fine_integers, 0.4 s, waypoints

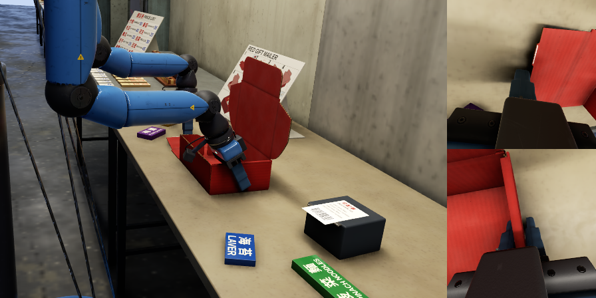R 474 -155 28, 48 -7 -87, 0 -100 7, 16. L 468 268 17, 0 -25 -97, -1 -97 25, 0. Base. Camera -30 -1183 503, 38 87 -32, 93 -37 8
47383,-15518,2761,29728,260,7654,1599,46843,26763,1661,28897,-80,12,0,0,0,0

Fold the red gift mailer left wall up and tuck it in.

47442,-15594,2422,29518,255,7797,1228,47134,24271,4920,26494,547,2287,4558,-1,5,6
